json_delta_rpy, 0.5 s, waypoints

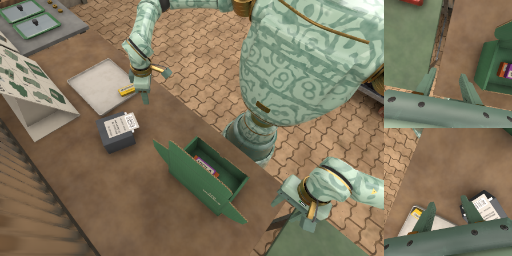R 420 -347 147, 0 0 -100, 72 70 0, 54. L 423 247 153, 17 1 -99, 0 -100 -1, 50. Base. Camera 712 98 773, -42 -31 -85, -68 73 7

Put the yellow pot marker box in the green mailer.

{"right": {"position": {"x": -23.6, "y": -176.3, "z": -29.0}, "rotation": {"roll": 0.1, "pitch": -0.2, "yaw": 31.6}}}
